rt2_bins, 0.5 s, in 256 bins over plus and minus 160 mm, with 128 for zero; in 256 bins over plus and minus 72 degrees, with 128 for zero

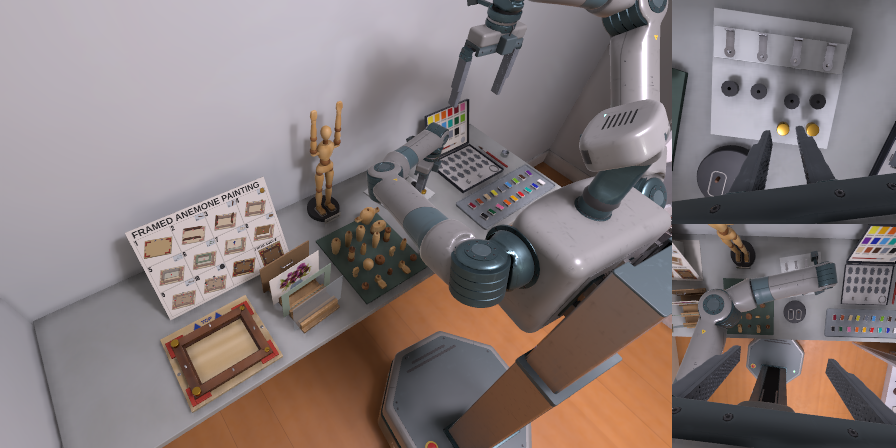R 442 -24 600, 0 0 -100, 0 -100 0, 128. L 628 -125 57, 0 1 -100, 54 -84 -1, 36. Base. Camera -166 722 1132, 55 -34 -76, -47 -88 5

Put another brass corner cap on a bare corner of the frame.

0 128 128 128 128 128 128 0 128 130 107 128 128 128 189 128 128 128
